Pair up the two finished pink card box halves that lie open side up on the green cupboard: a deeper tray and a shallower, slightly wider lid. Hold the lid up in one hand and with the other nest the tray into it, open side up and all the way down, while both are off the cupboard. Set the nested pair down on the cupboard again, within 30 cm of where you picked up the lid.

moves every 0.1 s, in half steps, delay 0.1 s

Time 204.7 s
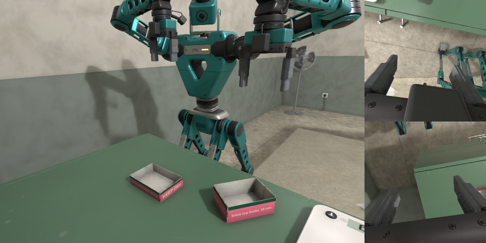C519 R486507443500600500572500431094e437463497 L553523376500600500428500569094e617474412

hold
L500504500501504502500
L501512502499512504500
L505522503498522507500
L507528502496528509500e523568500
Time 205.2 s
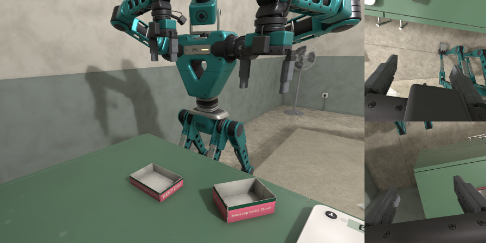C519 R486507443500600500572500431094e437463497 L554525377497600500435498576094e620480412

L503530503497530511500e523550508
L499530504497532511500e519508518
L494530502496532509500e512496513
L487530497496532507500
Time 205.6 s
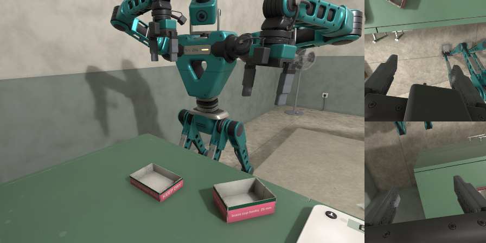C519 R486507443500600500572500431094e437463498 L553532377488599499455496589094e624485414

L473532493497534505500
L462532490499534502500
L453532486499534502500e453618455
L443532482498532501500e427624453
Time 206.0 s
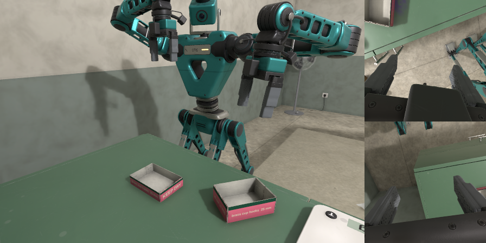C519 R486507443500600500572500431094e437463498 L547538376485599501477496597094e621495410

L432530479497532497500e409600454
L421530478497534495500e410556458
L419530476497534495500e415524463
L421530476497534495500e419508468
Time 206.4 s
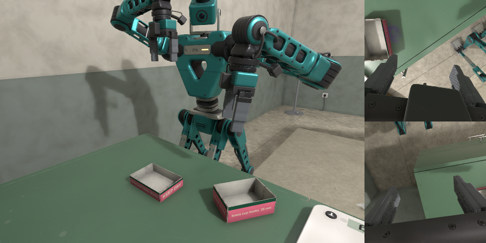C519 R486507443500600500572500431094e437463497 L531545371488599502503498600094e603516400

L420530474497534495500e418508474
L420530474495532495500e416510479
L421530476497532495500
L422530473497532495500
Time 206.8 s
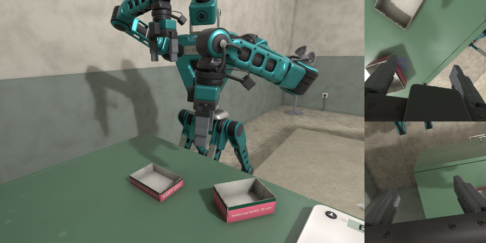C519 R486507443500600500572500431094e437463497 L511552365494600502532500595094e578519393

L422530473497532497500
L425530475497532497500
L432528477497530497500
L441526481497524497500
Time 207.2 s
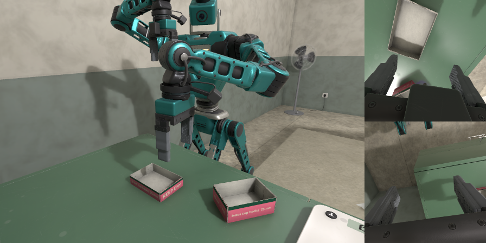C519 R486507443500600500572500431094e438463497 L496558360498600502552500585094e563519393

L454522483497520497500
L465516485498516499500
L477510490498508501500
hold
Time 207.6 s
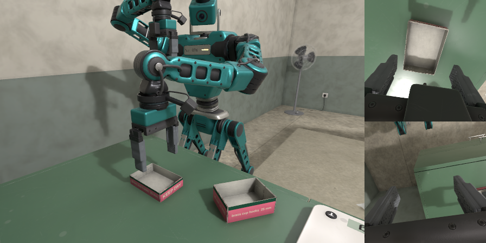C519 R486507443500600500572500431094e438463497 L486562357500600500564499577094e549517394

hold
hold
hold
L502522499
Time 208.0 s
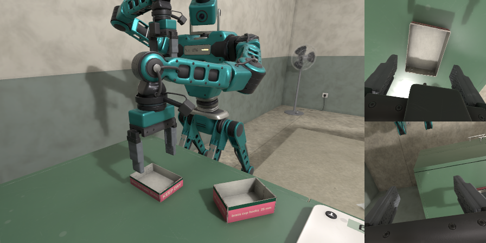C519 R486507443500600500572500431094e437463497 L486562356500600500564500577094e548517395

L501544498500502500500
L501552498
L501548498
L500538500
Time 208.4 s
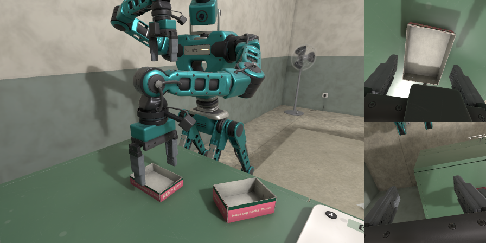C519 R486507443500600500572500431094e437463497 L486572356500600500565500576094e548521396

L500526500
L500512500
L500504500
hold
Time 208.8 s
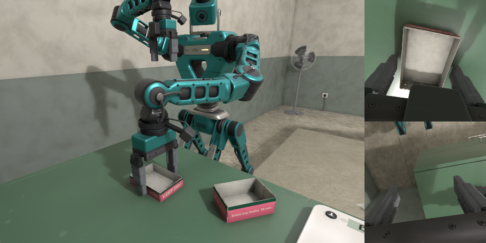C519 R486507443500600500572500431094e437463497 L486576356500600500565500576094e548522397

hold
L500500500500500500496
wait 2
L500500500500500500496
hold
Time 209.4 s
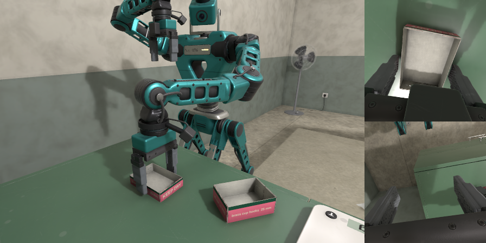C519 R486507443500600500572500431094e437463497 L486576356500600500565500576090e547522397

L500500500500500500496
hold
L500500500500500500496
hold
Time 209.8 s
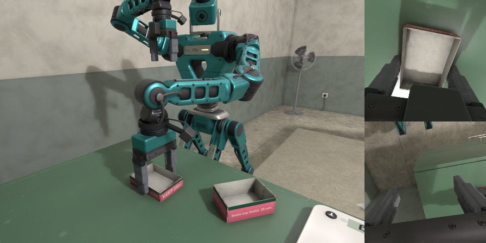C519 R486507443500600500572500431094e437463497 L486576356500600500565500576082e547522397

L500500500500500500496
hold
hold
L500500500500500500496
